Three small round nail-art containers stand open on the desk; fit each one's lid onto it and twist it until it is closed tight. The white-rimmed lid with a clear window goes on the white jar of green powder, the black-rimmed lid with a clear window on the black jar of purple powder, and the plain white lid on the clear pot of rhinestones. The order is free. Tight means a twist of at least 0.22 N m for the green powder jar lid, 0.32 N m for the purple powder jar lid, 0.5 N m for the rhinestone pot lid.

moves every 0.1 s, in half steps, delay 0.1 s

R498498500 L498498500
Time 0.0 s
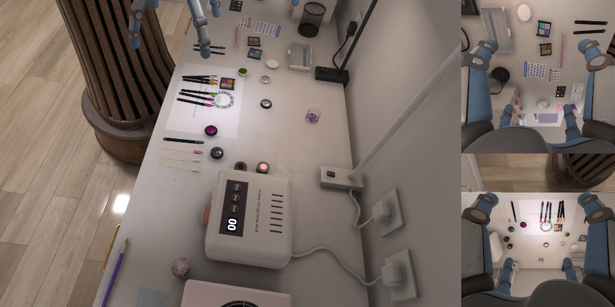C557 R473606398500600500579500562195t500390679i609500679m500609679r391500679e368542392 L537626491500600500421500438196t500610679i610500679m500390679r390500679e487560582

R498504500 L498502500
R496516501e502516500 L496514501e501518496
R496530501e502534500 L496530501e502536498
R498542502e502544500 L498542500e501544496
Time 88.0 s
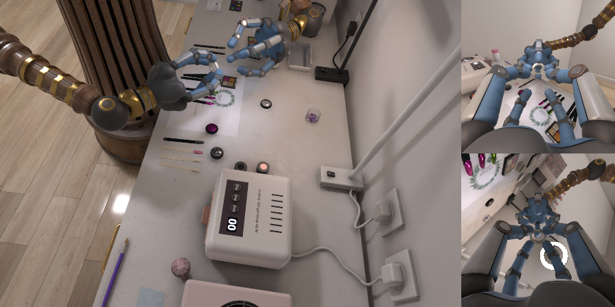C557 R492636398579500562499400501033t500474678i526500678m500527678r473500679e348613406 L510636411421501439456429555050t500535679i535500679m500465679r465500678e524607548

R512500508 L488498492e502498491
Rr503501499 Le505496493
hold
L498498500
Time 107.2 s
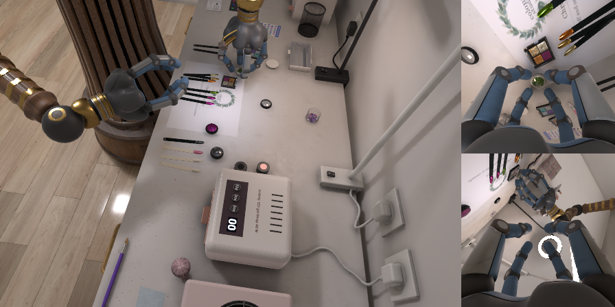C557 R470634387579500562500400500043t500469679i531500679m500531678r469500679e334611407 L516667437501600500401501488040t500530679i530500679m500470679r469500679e559550520

Lt500495500i493500499m500506500r505500500
Lt500495500i496500499m500505499r506500500
Lt500498499i496500498m500505498r504500498
Lt500495498i491500496m500510496r509500496
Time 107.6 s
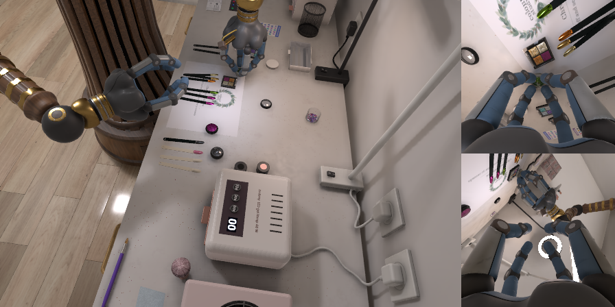C557 R470634387579500562500400500043t500469679i531500679m500531678r469500679e334611407 L516667437501600500401501488021t500520679i520500679m500479680r478500679e559550519

Lt500493496i488500494m500512494r512500494
Lt500495497i489499495m500510495r510499495
Lt500494497i488499494m500511494r511499494
L498502502i487499493m500512493r513499493
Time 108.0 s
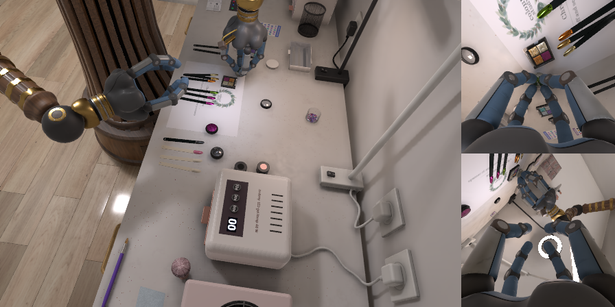C557 R470634387579500562500400500043t500469679i531500679m500531678r469500679e334611407 L516667437501600500401501488016t500517678i518501679m500482679r480501679e559550519

L500506502t500493496i486499493m500513493
L500512502
L500518502
L500524502500516500500
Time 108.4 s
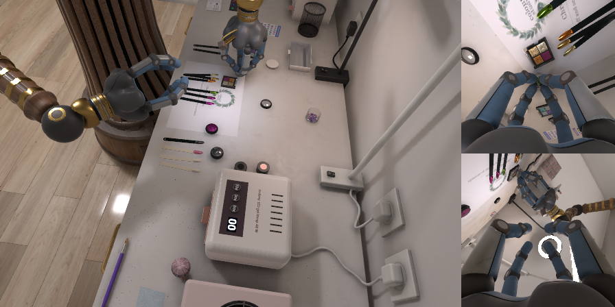C557 R470633387579500562500400500043t500469679i531500679m500531678r469500679e334611407 L516667437501600500401501488016t500517678i518501679m500482679r480500679e559550520

L500528502500554500500e496490474
L500530502500588500500e498472462
L500530502502600500500e495474458
R502500500 L500530502502602500500e494478460
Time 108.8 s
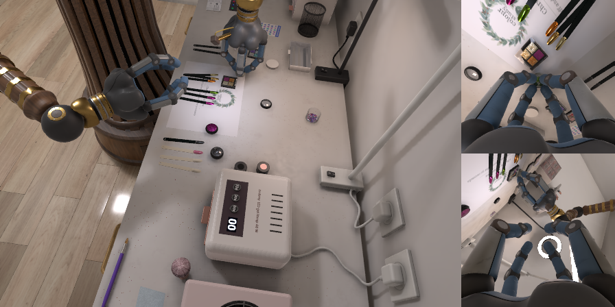C557 R470633387579500562500400500043t500469679i531500679m500531678r469500679e335611407 L516667437501600499403501525016t500518678i518501679m500482679r480501678e559545516

L501530504502602502500e494474462
L501530504502594502500e492480465
L503530503500558500500e493498477
L503530503500522500500
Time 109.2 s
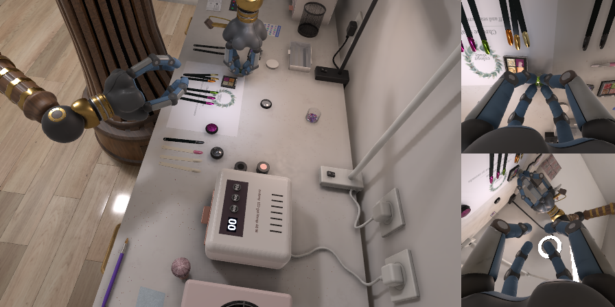C557 R470634387579500562500400500043t500469679i531500679m500531678r469500679e335611406 L515667437500600500446500584016t500518678i518501679m499483678r479501678e559535509

hold
hold
L501528504500542500500
L501528504500584500500e489492468
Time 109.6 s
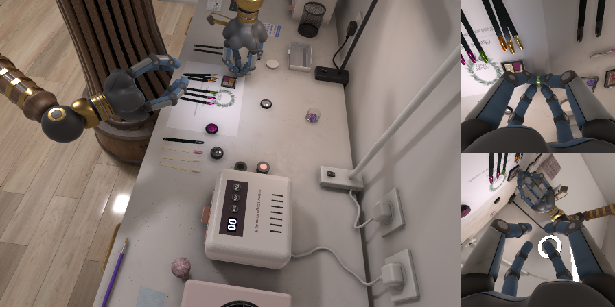C557 R470634387579500562500400500043t500469679i531500679m500531678r469500679e335611406 L515667437500600500454500589016t500518678i518501679m499483678r479501678e559534508

L501528504500600498500e488482462
L501528504500602498500e485486460
L501528506500602500500e486486464
L501528506500602500500e487486466
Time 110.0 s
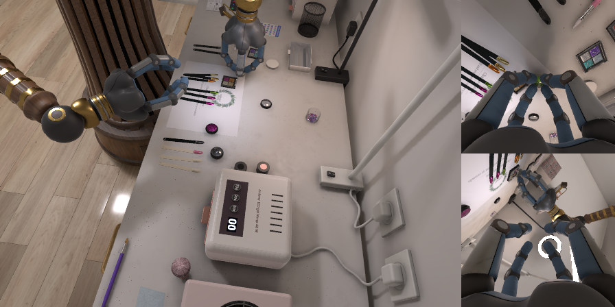C557 R470633387579500562500400500043t500469679i531500679m500531678r469500679e335611406 L515667437501600500522500598016t500518678i518502679m499483678r479501678e557527501

L501528506500602500500e484492465
L501528506500602500500e485492466
L501528504500600500500e484492465
L503528503500598500500e482494465
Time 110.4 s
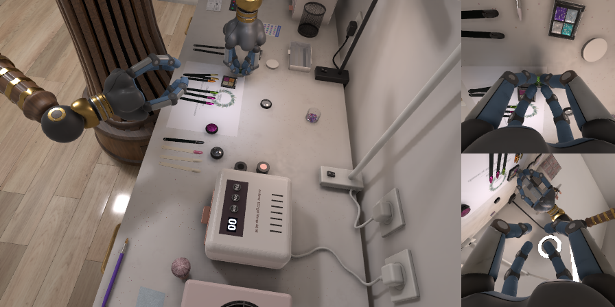C557 R470633387579500562500400500043t500469679i531500679m500531678r469500679e335611407 L515667437500600500583500555016t500518678i518501679m500483678r479501678e555520495

L503528503500598500500e483496467
L503528503500598498500e483502469
L503528503500598498500e483504471
L503528503500598500500e483500471
